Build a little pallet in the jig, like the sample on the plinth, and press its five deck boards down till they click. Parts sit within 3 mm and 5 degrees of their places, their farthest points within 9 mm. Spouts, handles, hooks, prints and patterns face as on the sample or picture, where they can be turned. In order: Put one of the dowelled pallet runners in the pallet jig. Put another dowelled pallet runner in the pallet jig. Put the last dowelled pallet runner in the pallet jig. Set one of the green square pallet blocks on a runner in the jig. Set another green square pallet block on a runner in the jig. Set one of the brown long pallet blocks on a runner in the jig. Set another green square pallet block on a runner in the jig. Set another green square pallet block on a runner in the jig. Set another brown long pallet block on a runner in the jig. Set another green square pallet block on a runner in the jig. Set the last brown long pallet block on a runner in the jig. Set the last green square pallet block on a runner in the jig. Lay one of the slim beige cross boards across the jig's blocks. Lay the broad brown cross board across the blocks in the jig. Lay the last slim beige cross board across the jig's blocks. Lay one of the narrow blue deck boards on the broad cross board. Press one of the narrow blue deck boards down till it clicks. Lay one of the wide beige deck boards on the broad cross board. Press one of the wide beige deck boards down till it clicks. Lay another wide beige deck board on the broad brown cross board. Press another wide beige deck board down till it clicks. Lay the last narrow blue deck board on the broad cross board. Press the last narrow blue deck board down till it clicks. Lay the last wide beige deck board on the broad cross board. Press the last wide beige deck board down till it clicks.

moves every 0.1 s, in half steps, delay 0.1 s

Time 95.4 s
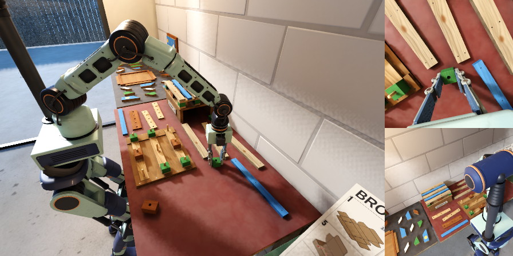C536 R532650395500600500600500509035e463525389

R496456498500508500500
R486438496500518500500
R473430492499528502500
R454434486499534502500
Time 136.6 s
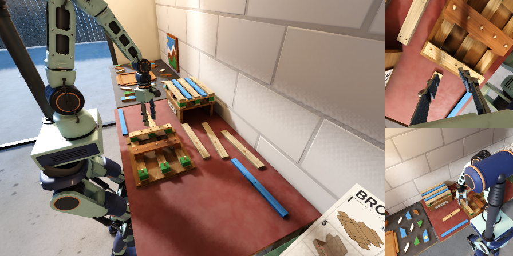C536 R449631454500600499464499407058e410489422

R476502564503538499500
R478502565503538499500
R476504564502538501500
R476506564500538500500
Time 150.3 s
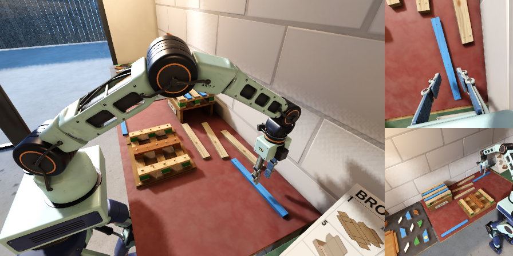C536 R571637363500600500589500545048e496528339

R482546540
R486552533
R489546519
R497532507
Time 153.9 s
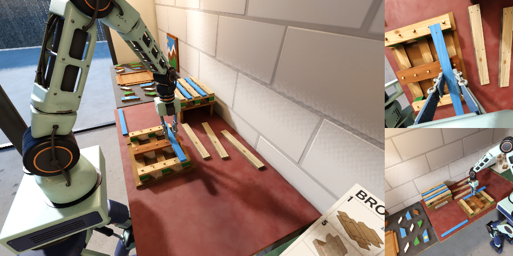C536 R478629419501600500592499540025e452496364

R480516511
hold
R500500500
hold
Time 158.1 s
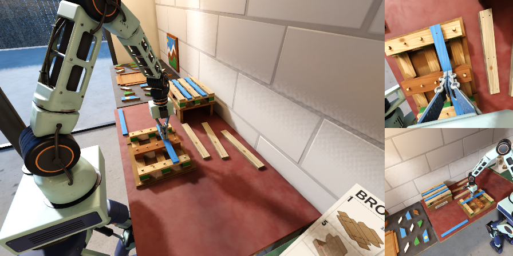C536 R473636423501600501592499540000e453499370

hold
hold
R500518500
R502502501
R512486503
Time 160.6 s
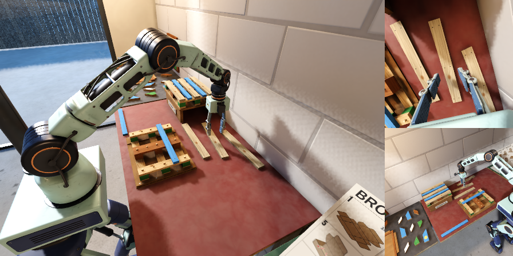C536 R534639438500600500596500529056e483529378

R488554532
R494548519
R497532507
R500514500
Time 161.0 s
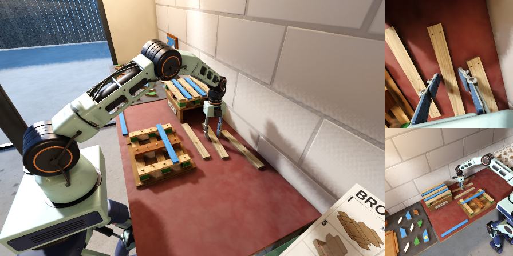C536 R533649444500600499596500529056e484537384

hold
hold
R500500500500500500460
R500500500500500500460
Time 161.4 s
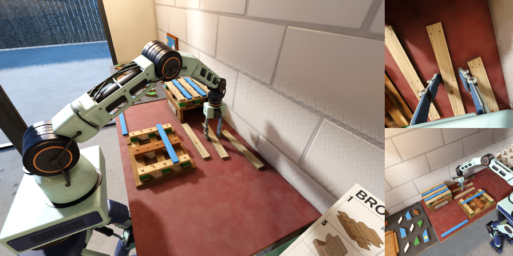C536 R533650444500600500596500529056e484538385

R500500500500500500460
R500500500500500500460
R500500500500500500490
R500500500500500500490
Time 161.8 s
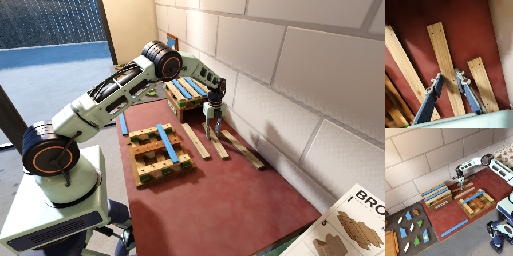C536 R533650444500600500596500529035e484538385

R500496500500500500490
R500476500
R496452500
R481428494500498500500
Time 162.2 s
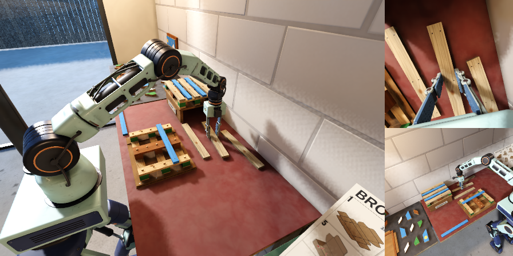C536 R532647444500600500596500529035e484537384

R462420488500496500500
R437430479500494500500
R421450472499494502500
R409470469499494502500
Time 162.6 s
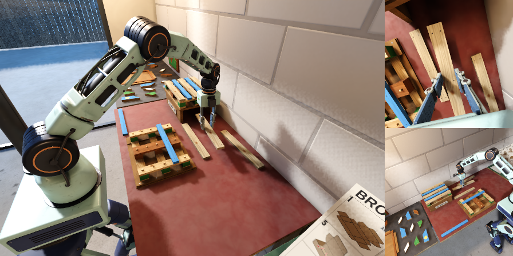C536 R522632441501600500595499532035e477523379

R402484469499494502500
R401496468499494502500
R403500467499494502500
R403504467499494502500
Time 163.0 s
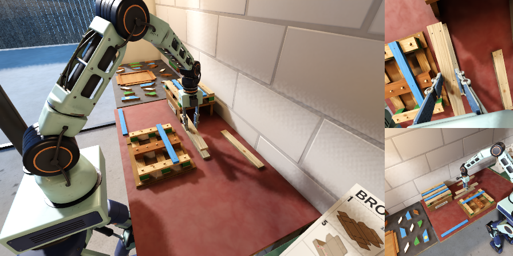C536 R502629434501600501593499536035e467509373

R408508471497496501500
R432516477497496501500
R460520487
R483516495
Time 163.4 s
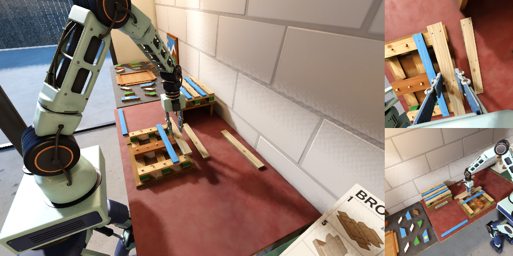C536 R484632428501600500592499540035e458502370

hold
hold
hold
R501508498
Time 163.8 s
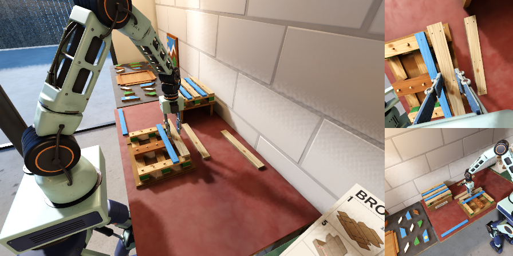C536 R483633428500600500592500540035e458502370

R501516498
R501518498
R501516498
R500514500
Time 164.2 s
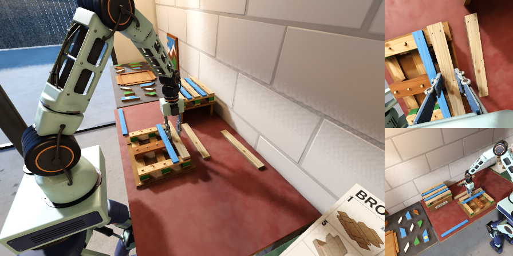C536 R483636428500600500592500540035e459503371

R500516500
hold
hold
R501504503500500500510
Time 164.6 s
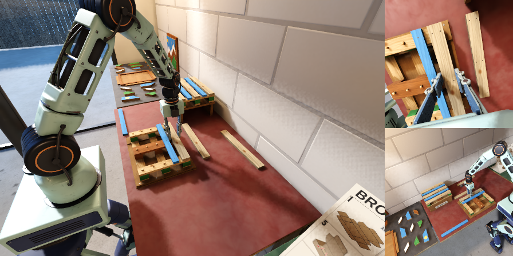C536 R483637428500600500592500540035e460504372

R501502503500500500504
hold
R498496499
R500484500
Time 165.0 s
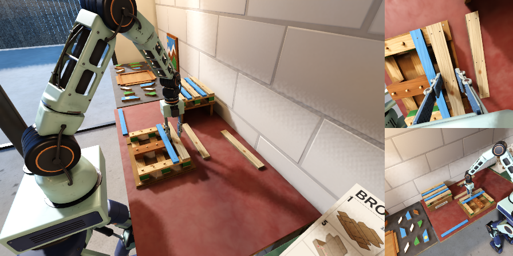C536 R483638428500600500592500540039e460504372

R500474500
R500478500
R500488500
hold
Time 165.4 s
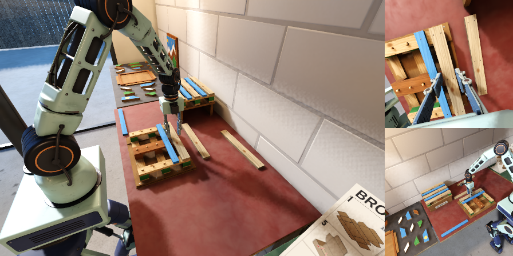C536 R483633428500600500592500540039e458502371

hold
R500500500500500500461
hold
hold
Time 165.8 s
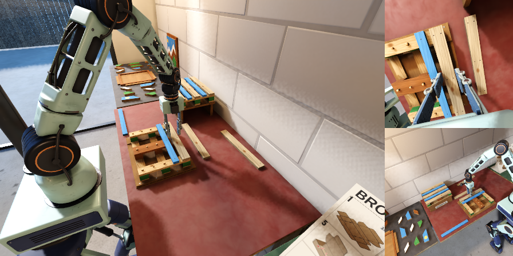C536 R483633428500600500592500540034e458502370

hold
hold
hold
R500502500
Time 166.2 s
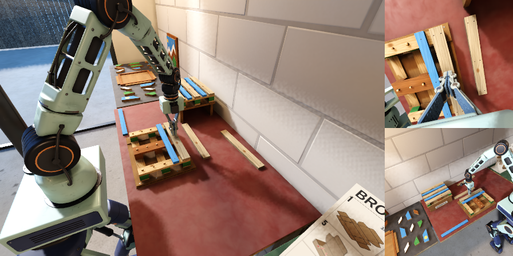C536 R483633428500600500592500540000e458502370

R500510500
R501520498
R500524500
R500522500
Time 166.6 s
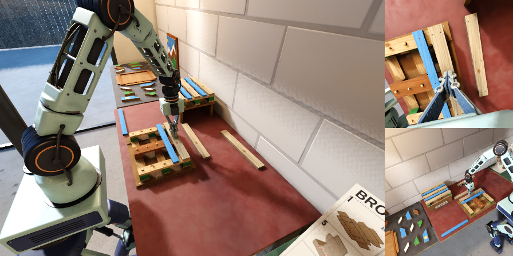C536 R483636428500600500592500540000e459503371

R500528500
R500534500
R500536500
hold
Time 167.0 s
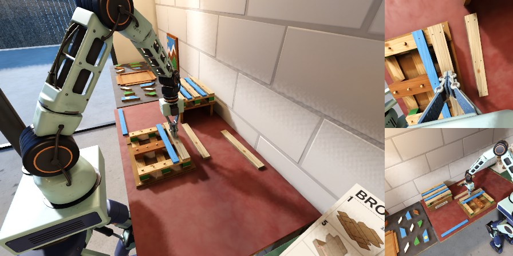C536 R483636428501600500592499540000e459503372

hold
R500518500
R500502500
R502484501
R510466502
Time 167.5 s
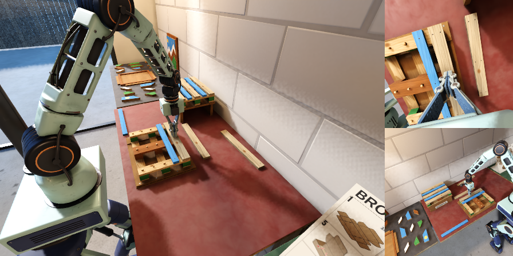C536 R483635428500600500592500540000e459503371

R537460510
R565470517500500500540
R582486522500500500540
R586500522500500500540
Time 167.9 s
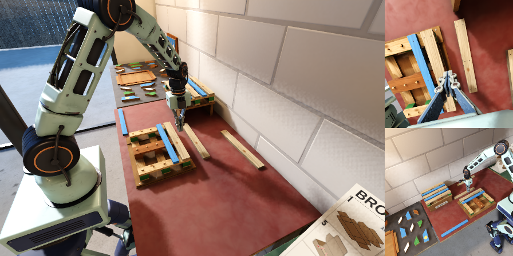C536 R493628430500600500592500540003e460503369

R578522521500500500540
R566540518501502498537
R541544511
R518538504
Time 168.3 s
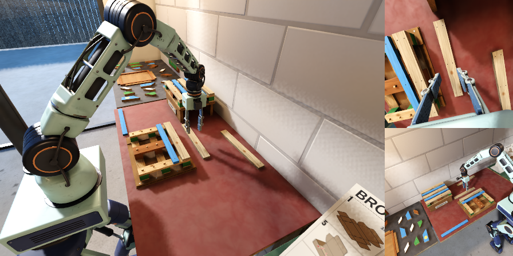C536 R509634434500600499592500539056e470512373

R504524502
hold
R500500500
hold
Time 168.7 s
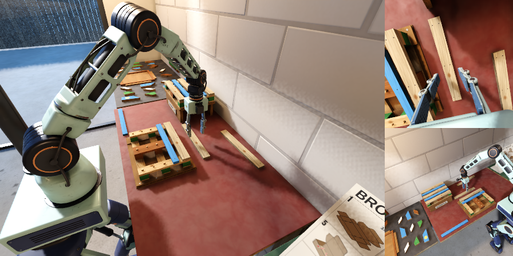C536 R510638435500600500592500539058e473515375

hold
hold
R492512518
R485526535
R482544540
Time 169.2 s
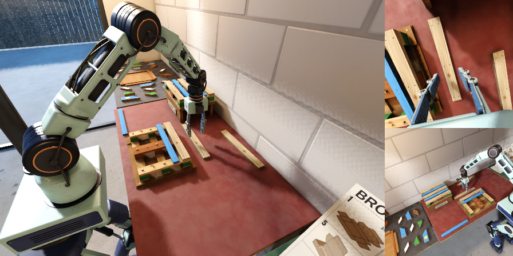C536 R510638436501600500592499539058e473516376

R486552533
R492546518
R497532507
R500516500502500501500
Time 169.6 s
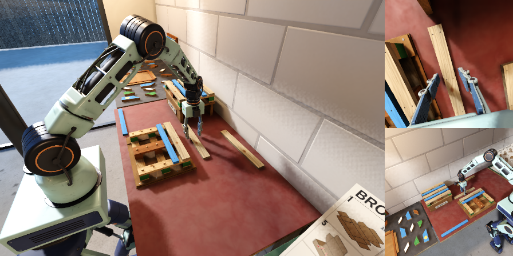C536 R507648443500600499592500539058e474523383

hold
hold
R500498500500500500460
R500498500500500500460
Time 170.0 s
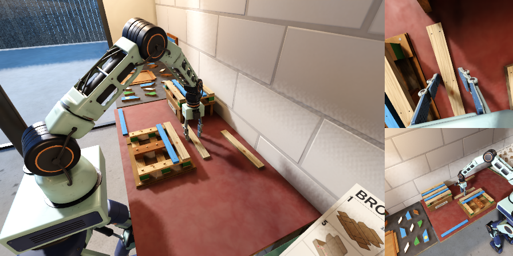C536 R507650443500600500592500539058e475524384

R500500500500500500460
R500500500500500500460
R500500500500500500461
hold
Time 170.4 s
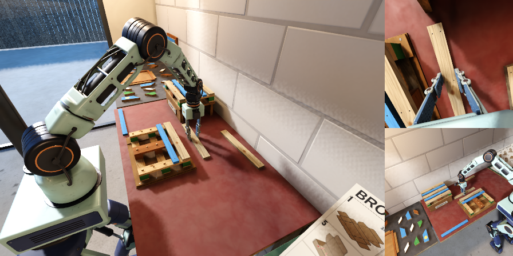C536 R507650443500600500592500539035e475524384

R500496500
R500476500
R496450498
R484426491
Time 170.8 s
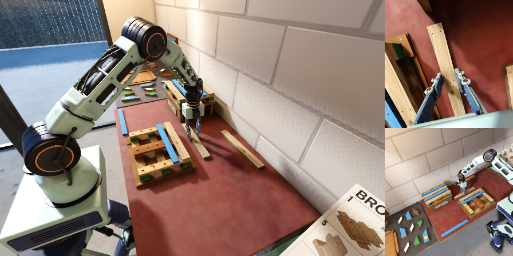C536 R507648443500600500592500539035e474523383

R470412483
R449420471
R429440463
R415462454
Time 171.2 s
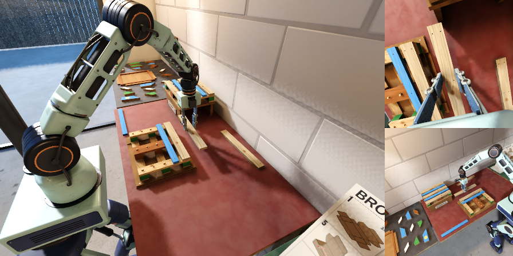C536 R500631439500600501592499539035e467510375

R410480452
R408494451
R407502449
R409510449
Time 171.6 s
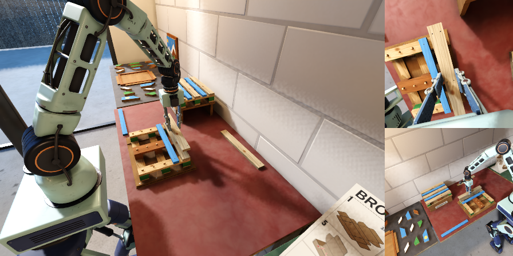C536 R481626429501600501592499539035e455499367

R414518452
R438528467
R467534481
R488526493
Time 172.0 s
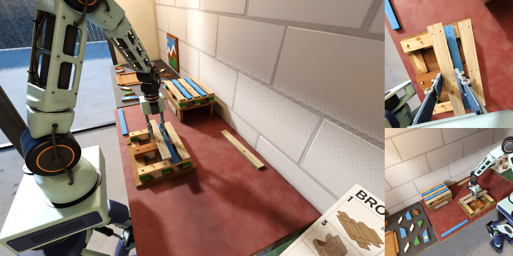C536 R464630420501600501592499539035e446494364

hold
hold
hold
R498510499
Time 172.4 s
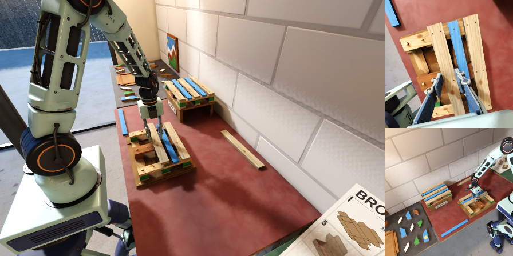C536 R462633419500600500592500539035e447495365

R497520501501498498500
R499522502
R500518500
R501512498
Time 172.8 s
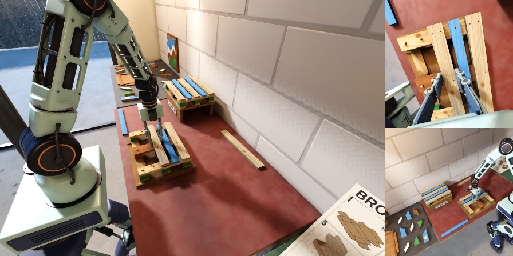C536 R462637419501600501592499540035e448496367

hold
R500504500
hold
R500504500500500500510
R500502500
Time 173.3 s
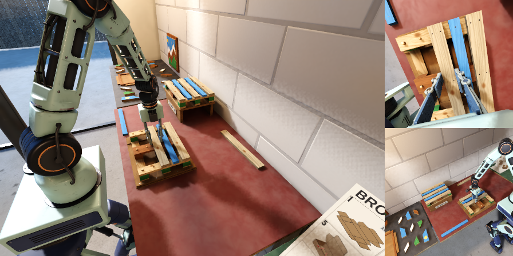C536 R462637419500600501592500540035e449497368

R500502500501500498504
R500498500
hold
hold
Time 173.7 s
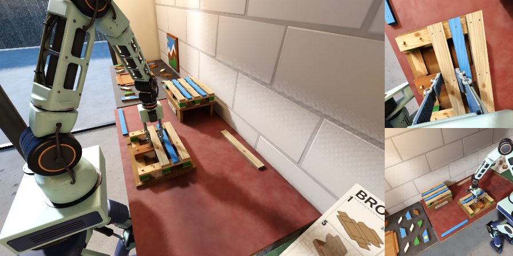C536 R462637419501600501592499540039e448497368

R500498500
R500486500
R500476500
R500478500
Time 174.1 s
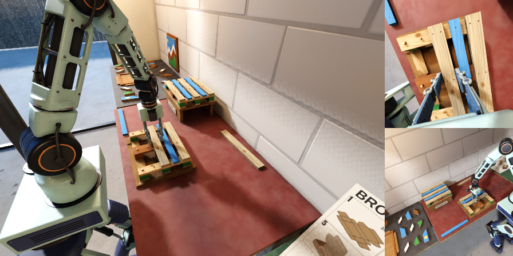C536 R462635419501600501592499540039e448496367

R502490501
R500496500
R500500500
hold
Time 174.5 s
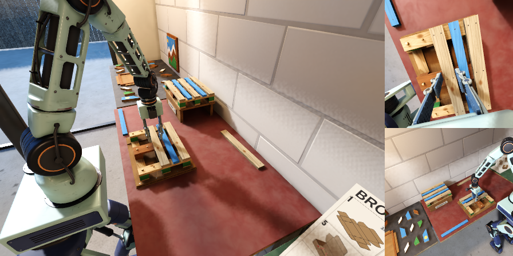C536 R462633419501600501592499540039e447495365

R500500500500500500461
hold
R500500500
hold
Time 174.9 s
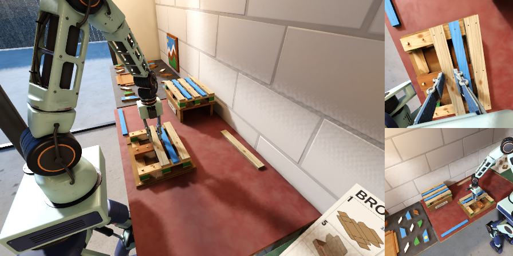C536 R462633419501600501592499540022e447495365

hold
hold
R500502500
R500510500
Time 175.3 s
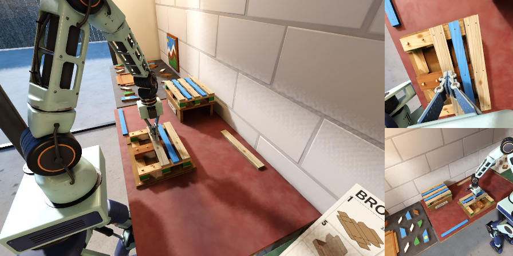C536 R462633419501600501592499540000e447495365

R500518500
R500522500
R500522500
R500526500
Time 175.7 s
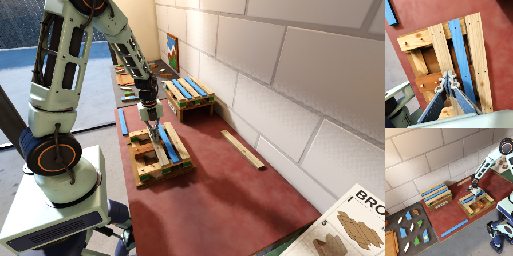C536 R462636419501600501592499540000e448496367

R500532500
hold
hold
R500518500
R497502501
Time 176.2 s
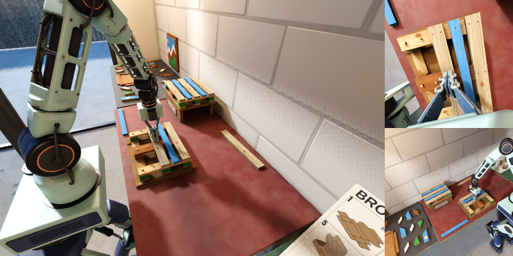C536 R462636419501600501592498540000e448496368

R492482508
R481464518
R458462541
R436476562499500502540
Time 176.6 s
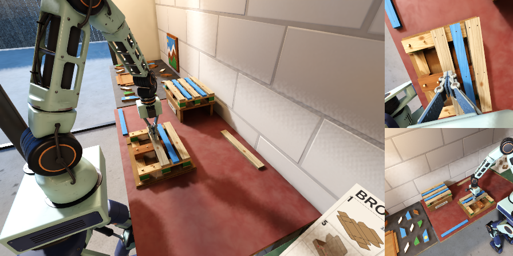C536 R460632421501600501592499540000e446495365

R424488574499500502540
R423492576500500500540
R424496574500500500539
R422500575e472522553
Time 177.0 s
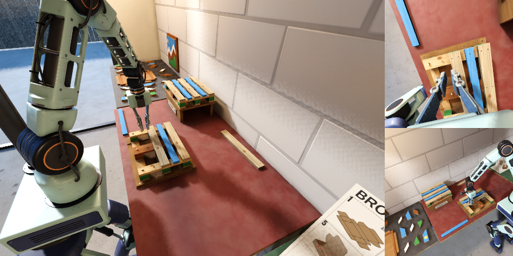C536 R445628435501600500592499540022e441496373

R424500574
R424500574
R424502574
R424504574
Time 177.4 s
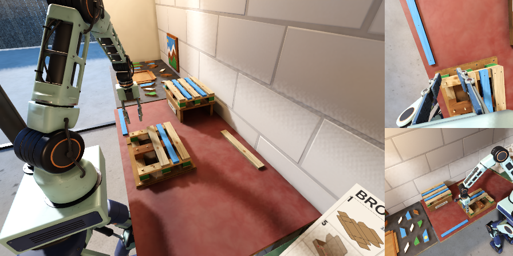C536 R428628452501600500592499540048e435502385

R424506574
R424510574
R427520573
R431528568
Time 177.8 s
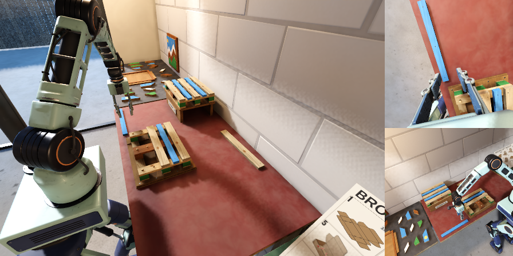C536 R412629468501600500592500540048e429511397

R450538550
R471540527
R489526510
R498508504502500501500
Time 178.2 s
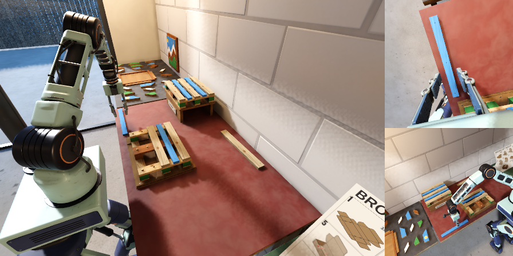C536 R401637479501600500592499540048e423522407

R502500501
hold
R498502504
R492512518
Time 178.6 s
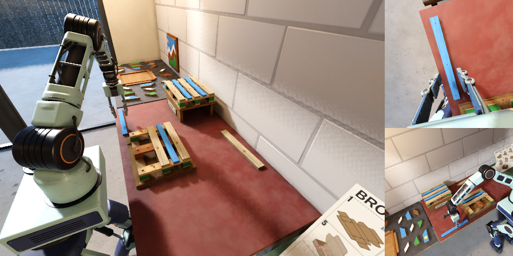C536 R400638480500600500592499540048e422523407

R485526535
R484544543
R483554539
R492546523
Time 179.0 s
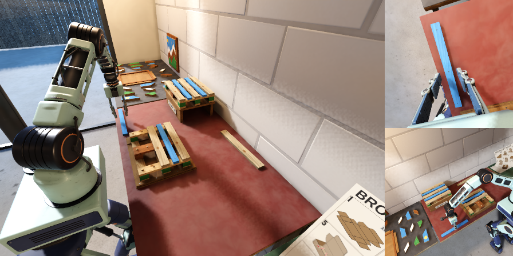C536 R398643486500600500592500540048e420530412

R497532507
R500516500
hold
R500500500
